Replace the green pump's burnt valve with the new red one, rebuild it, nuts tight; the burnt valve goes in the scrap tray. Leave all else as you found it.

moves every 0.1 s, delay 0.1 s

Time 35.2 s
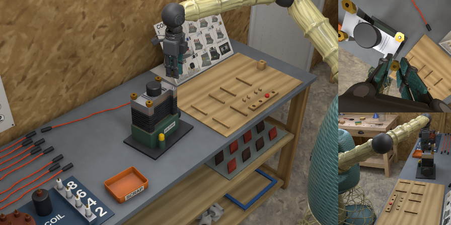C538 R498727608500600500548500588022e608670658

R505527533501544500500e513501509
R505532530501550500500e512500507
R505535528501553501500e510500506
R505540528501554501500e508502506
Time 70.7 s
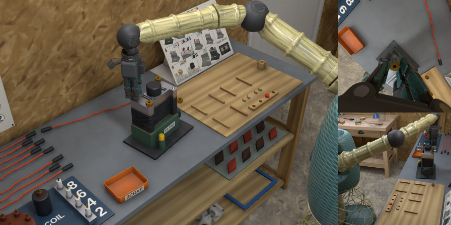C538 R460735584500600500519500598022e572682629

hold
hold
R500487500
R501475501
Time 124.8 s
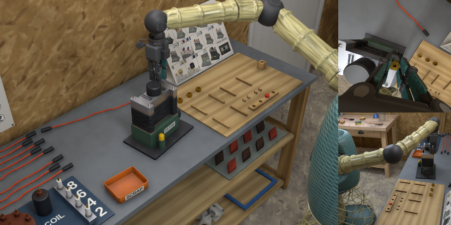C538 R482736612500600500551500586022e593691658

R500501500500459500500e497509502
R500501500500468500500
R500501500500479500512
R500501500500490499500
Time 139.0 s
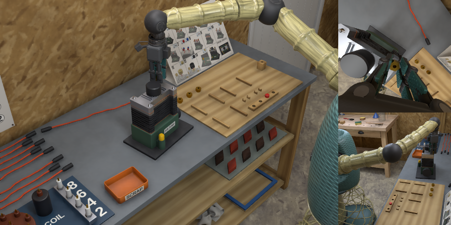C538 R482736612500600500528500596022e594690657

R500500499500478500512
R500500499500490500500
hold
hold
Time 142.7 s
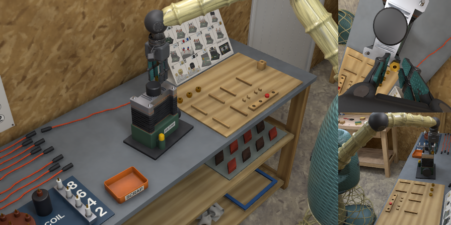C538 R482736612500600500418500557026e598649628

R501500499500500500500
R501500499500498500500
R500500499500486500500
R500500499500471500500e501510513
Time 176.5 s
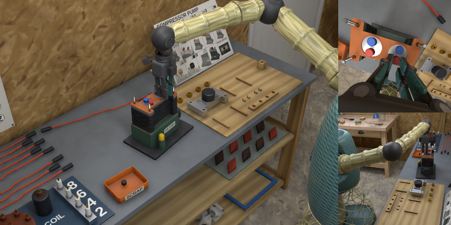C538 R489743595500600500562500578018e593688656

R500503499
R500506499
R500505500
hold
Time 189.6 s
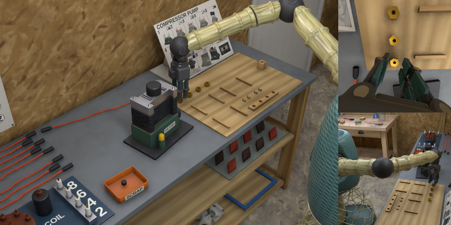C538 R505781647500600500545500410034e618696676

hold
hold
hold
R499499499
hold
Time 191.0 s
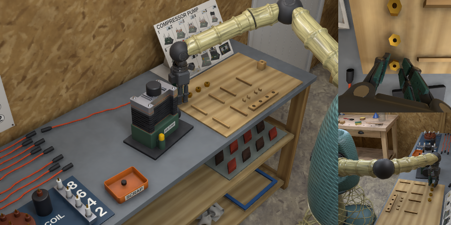C538 R504787646500600500546500411034e617698676

hold
hold
hold
R500500500
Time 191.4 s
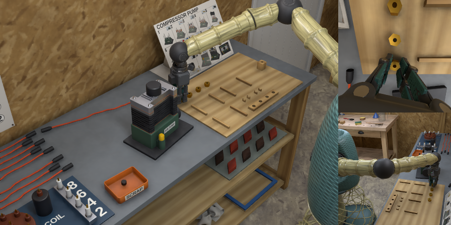C538 R504788646500600500546500411022e617698676

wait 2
R500488500e503498501
R500475499500499500500e506494501
R500467496500493500500
R499466491500484500500
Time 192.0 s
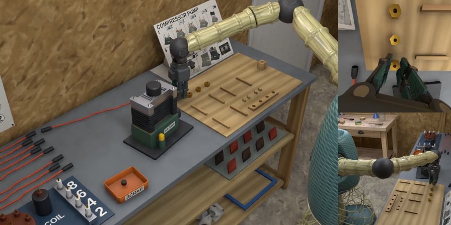C538 R504781646500600500548500412022e618697676

R497466484500470500500e499490496
R496465479500458500500e496494496
R496464476500452499500e494492494
R496463475500450499500e493492493
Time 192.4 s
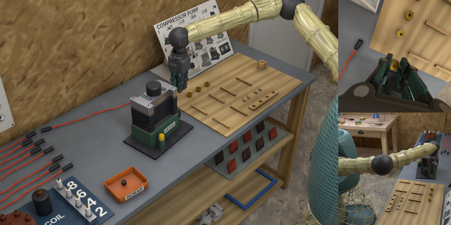C538 R503766639499600500585501447022e618693674

R496462474499449500500e492492493
R496463475499449500500e492493493
R496464475500449499500e490494492
R496465475500449499500e489495492
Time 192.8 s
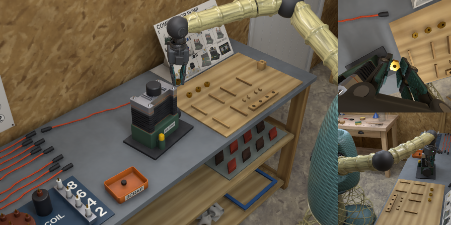C538 R502749628500600500598500522022e615689671

R496467476500450500500e489495492
R496471477500450500500e489497492
R496475476500451499500e488498492
R495478474499454499500e486498491
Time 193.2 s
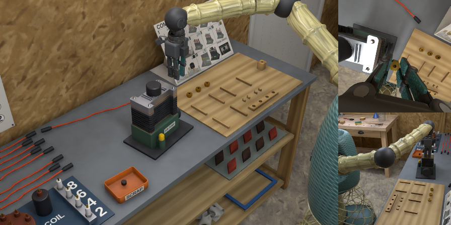C538 R500735618500600500555500583022e610687668

R496484473499462500500e486499491
R496491474500470500500e487500491
R496497475500472500500e486502491
R496502477500474500500e487505493
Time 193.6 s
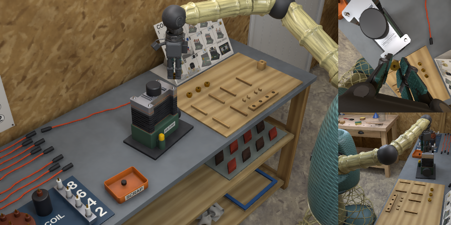C538 R498729606500600500503500600022e604686664

R498507483500482500500
R499509491500490500500
R500506497
hold
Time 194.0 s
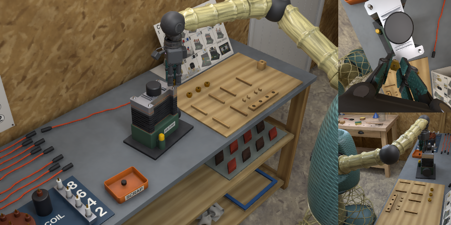C538 R497732600500600500479500598022e600688662

hold
R500503500
R499507501
R499509501
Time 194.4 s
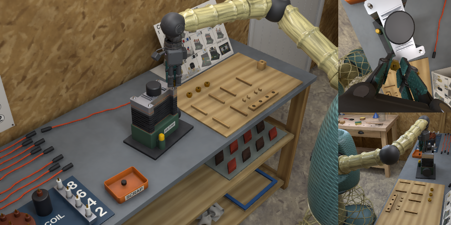C538 R497734600500600500479500598022e600689662

R500507500500502500500
R500505499500514500500e501501501
R499503500500529500500e501496499
R499503500500541500500
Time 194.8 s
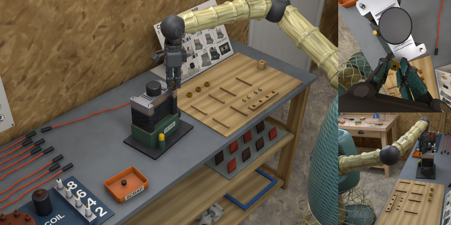C538 R497735600500600500494500600022e600689662

R499503500500549500500e503489497
R499503500500552500500
R499502500500552500500e504487496
R499502500501553500500
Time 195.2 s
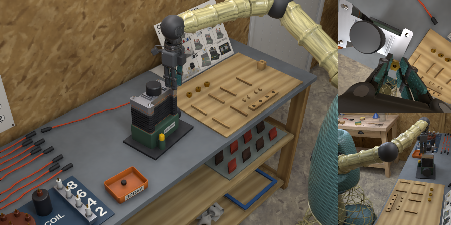C538 R497736600500600499562500578022e601684661

R499502500501553500500e503486494
R499502500501553500500
R499502500501552500500e503485493
R499502500501552500500
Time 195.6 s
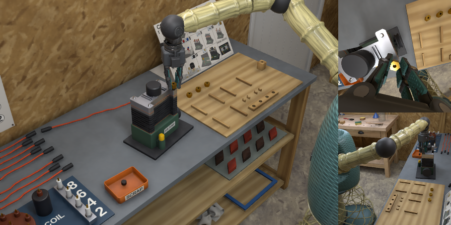C538 R497736600500600499599500510022e603678658

R499502500501553500500e503483492
R499502500501553500500
R499502500500553500500e503483490
R499502500501553500500
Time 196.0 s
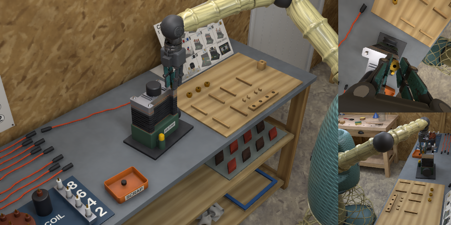C538 R497736600500600499577500436022e605670655

R499502500501554500500e502481487
R499502500501555500500
R499502500500555500500e503480485
R499502500501555500500
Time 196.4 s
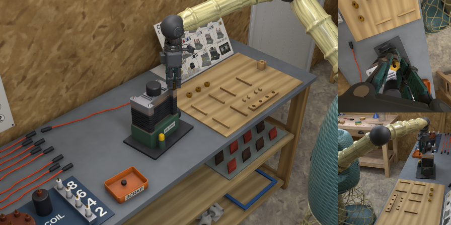C538 R497736600500600499505499400022e606662649

R499502500501554500500e502478481
R499502500501554500500
R499502500500555500500e501478478
R499502500501555500500e501479477
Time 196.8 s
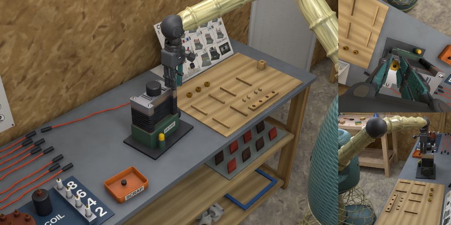C538 R497736600500600499430499429022e608652641

R499501500501555500500
R499501500500555500500e500478471
R499501500501555500500
R499501500501552500500e498480468
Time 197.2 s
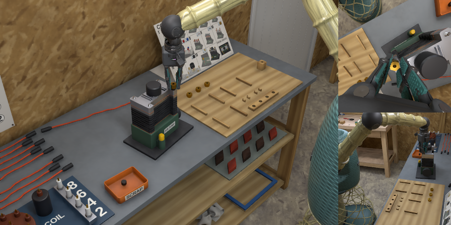C538 R497736600500600499400500504022e608643631

R499501500501547500500
R499501500501540500500e497486473
R499501500501530500500
R499501500500519500500
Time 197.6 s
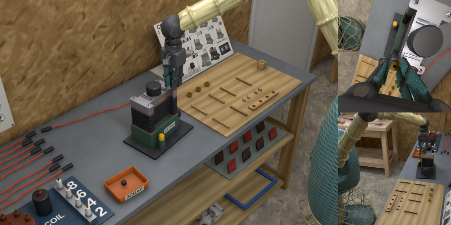C538 R497736600500600500424500565022e608635618

R499501500500509500500
hold
hold
R499501500501499500512
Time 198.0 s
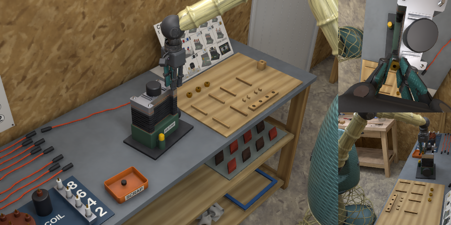C538 R497736600500600500433500574022e608633614

hold
R499500499500500500500
hold
R500499500500498500500
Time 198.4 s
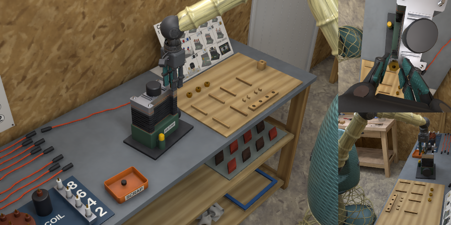C538 R497736600500600500433500574034e608633614

R500500500500486500500
R500500499500471500500e501511522
R500500500500456500500
R500501501500446500500e501521535
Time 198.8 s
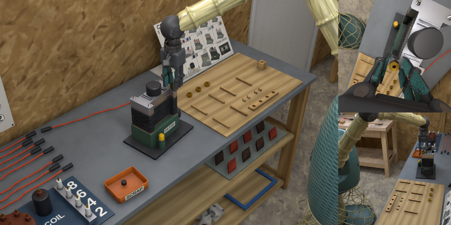C538 R497736600500600500414500551034e608635618

R500501499500443499500
R500500499500443499500e499524533
R500500499499443500500
R500501500499444500500e499524528
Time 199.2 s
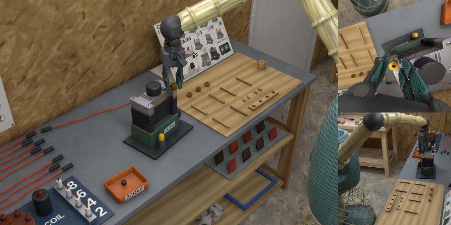C538 R497736600500600500406500467034e608645633

R500501500500445500500
R500500499500445500500e497523522
R500500499500445500500
R500501501500445499500e496524519
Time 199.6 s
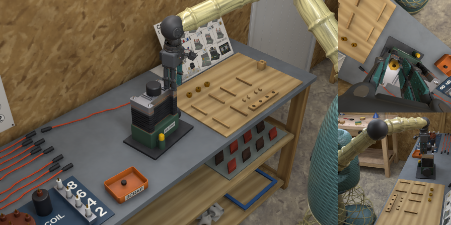C538 R497736600500600500463500407034e607655644

R500500500500445499500
R500500499500446500500e497521515
R500500499500447500500
R501500500500448500500e496520512
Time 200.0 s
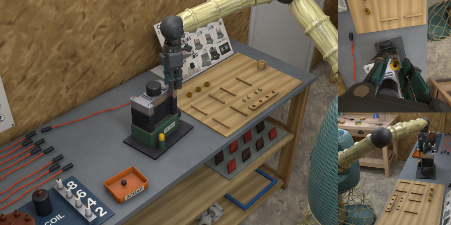C538 R497736600500600500544500410034e606664651

R500500499500448500500
R500500499500447500500e496519510
R500500499500447499500
R500501500500447499500e496519509
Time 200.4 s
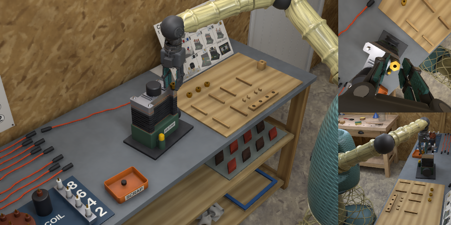C538 R497736600500600500595500469034e604672656

R500500500500447500500
R500500500499448500500e497517508
R500500499500448500500
R500501499500449500500e496516506
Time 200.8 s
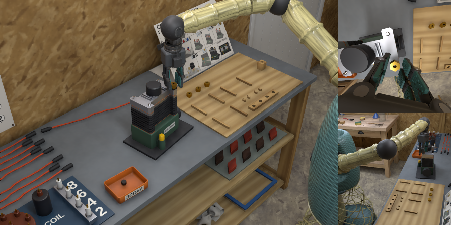C538 R497736600500600500588500547034e602680659

R500500499500452499500
R500500500500460499500e497512504
R500500500500470500466
R500500499500482500500
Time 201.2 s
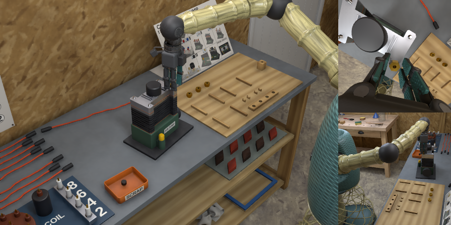C538 R497736600500600500540500591034e601686661

R500500499500493500500
hold
hold
R500499499500510500500
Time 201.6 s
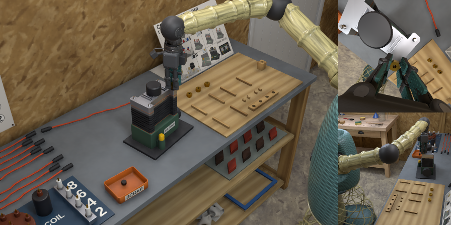C538 R497736600500600500530500595022e601687661

R500499499500524500500e502496499
R500499499500537500500
R499499499500546501500e503488496
R499499499500550501500
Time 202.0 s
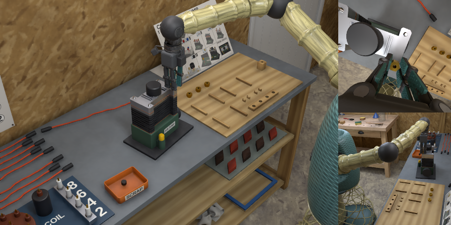C538 R497736600500600500566500575022e601684661

R499499499500551500500e504485494
R499499499501551500500e503486494
R499499499501552501500
R499499499501553500500e504482492
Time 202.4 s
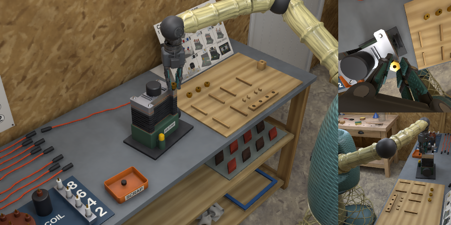C538 R497736600500600500600500507022e603678658

R499499499501554500500
R499499499500554501500e504482491
R499499499500553501500
R499499499501553500500e503481488
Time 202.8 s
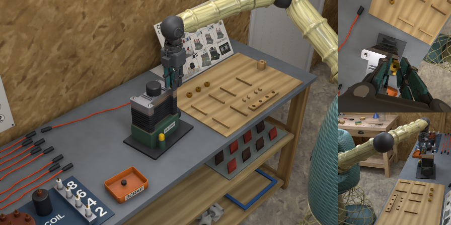C538 R497736600500600499573500432022e604671655

R499499499501553500500
R499499499501553500500e504480487
R499499499501554500500
R499499499501554500500e503479483
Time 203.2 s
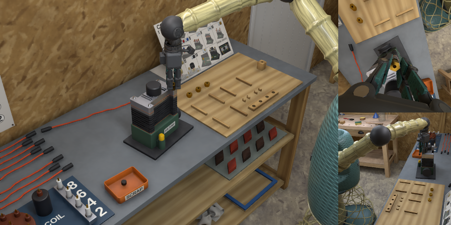C538 R497737600500600499501499400022e606662649

R499499499501554500500
R499499499501555500500e503477479
R499499499501556500500
R499499499501556500500e502476475
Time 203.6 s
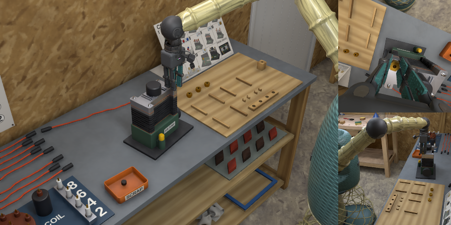C538 R497737600500600499426500433022e607653642

R499499499501556500500
R499498499501556500500e501477471
R499498499501556500500
R499498499501556500500e500478466
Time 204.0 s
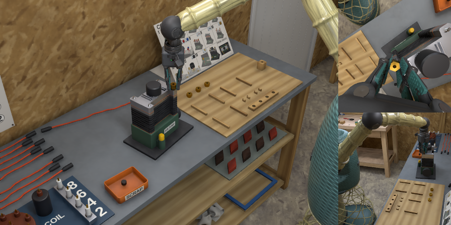C538 R497737600500600500401500512022e608643630

R499498499501552500500
R499498499501547500500e499482467
R499498499501538500500
R499498499501528500512
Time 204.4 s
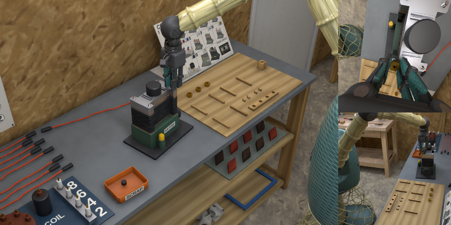C538 R497737600500600500436500577022e608634616

R499498499501516500500
R499498499500506500500
hold
hold
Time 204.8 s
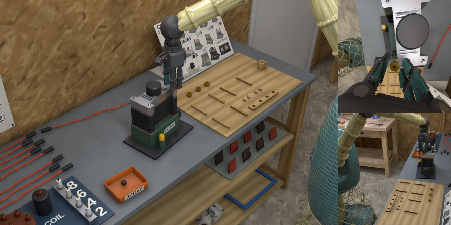C538 R497736600500600500453500588034e607631610

hold
hold
R500500500501486500500e501505512
R500500500500470500500
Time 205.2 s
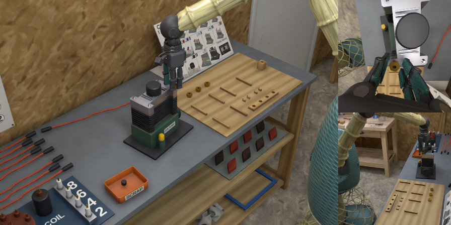C538 R497736600500600500450500587034e607631610

R500501500500458500500e502514530
R500500500500450500500
R500500500500447500500e501520535
R500500500500446500500
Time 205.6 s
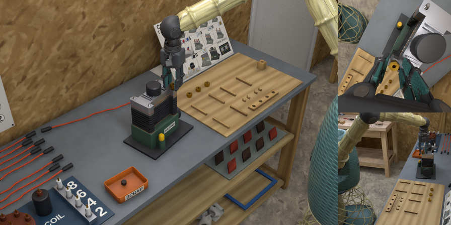C538 R497736600500600500407500537034e608637622

R500500500499446500500e500523531
R500500499500446499500
R501501500500446499500e498524526
R500500499500447500500
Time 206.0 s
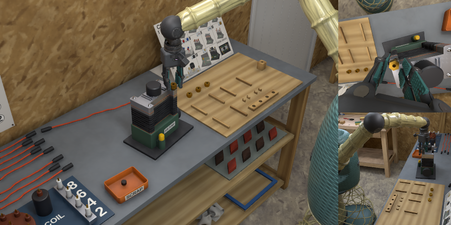C538 R497736600500600500410500456034e608646635

R500500500499447500500e497523523
R500500499500446500500e496524522
R500501500500446500500
R500501500500446499500e496522516
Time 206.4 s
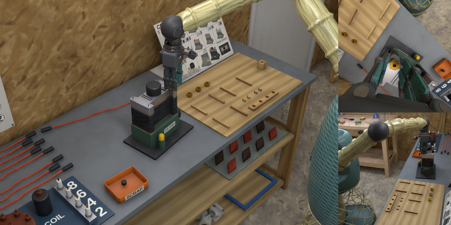C538 R497736600499600500471500404034e607657645

R500500499500446499500
R500500499500446500500e496521514
R500500499500446500500
R501500500500447500500e497520512
